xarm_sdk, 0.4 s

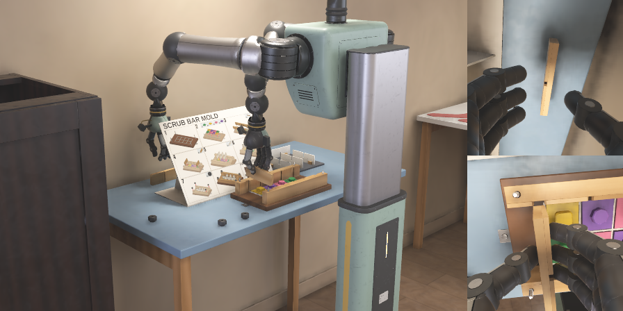R 291 110 953, 8 -7 -99, 0 -100 7, 6, tips 0 -13 144, 23 10 146, 0 11 146, -23 11 146. L 660 243 955, -1 0 -100, 100 8 -1, 36, tips 0 28 145, 23 -26 147, 0 -26 147, -23 -26 147. Base. Camera -1257 1611 1638, 71 -64 -28, -67 -74 -1
right.set_servo_cartesian([291.3, 110.1, 953.3, 176.2, -4.7, 0.1])
right.set_gripper_position(39)
right.move_thumb(0.0, -12.6, 144.5)
right.move_index(23.0, 10.3, 146.3)
right.move_middle(0.0, 10.9, 146.2)
right.move_ring(-23.0, 11.0, 146.3)
left.set_servo_cartesian([659.9, 243.3, 954.9, -179.3, 0.2, 94.9])
left.set_gripper_position(244)
left.move_thumb(0.0, 27.9, 144.9)
left.move_index(23.0, -26.1, 146.8)
left.move_middle(0.0, -25.9, 146.9)
left.move_ring(-23.0, -26.3, 146.9)
base.move(0.0, 0.0, 0.0)

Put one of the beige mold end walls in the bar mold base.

right.set_servo_cartesian([292.7, 110.3, 950.6, 175.5, -4.7, -0.4])
right.set_gripper_position(0)
right.move_thumb(0.0, 15.5, 128.5)
right.move_index(23.0, -9.5, 136.5)
right.move_middle(0.0, -3.8, 139.4)
right.move_ring(-23.0, -6.9, 138.2)
left.set_servo_cartesian([660.0, 242.5, 954.9, -179.3, 0.2, 94.9])
left.set_gripper_position(243)
left.move_thumb(0.0, 27.7, 144.8)
left.move_index(23.0, -26.2, 146.8)
left.move_middle(0.0, -26.0, 146.8)
left.move_ring(-23.0, -26.6, 146.9)
base.move(0.0, 0.1, 0.0)
